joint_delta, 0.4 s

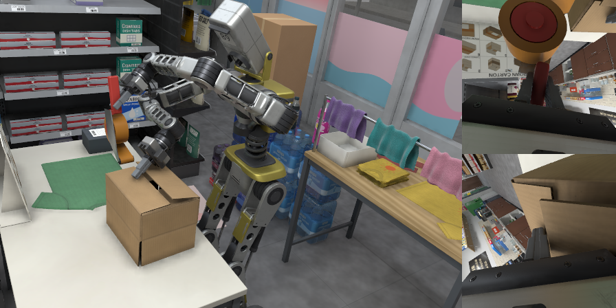R joints 68 11 -84 101 -162 73 -9, 513 92 221, 76 32 -56, -58 -5 -81, 0. L joints 120 -19 -106 68 -104 88 84, 512 -125 381, 75 23 -62, -8 96 26, 22. Torso joints 451. Base. Camera 942 1235 956, -51 -73 -46, -85 52 12

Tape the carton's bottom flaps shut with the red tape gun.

R495502496499494495503500 L467502455570478480585478 T501 B500500500
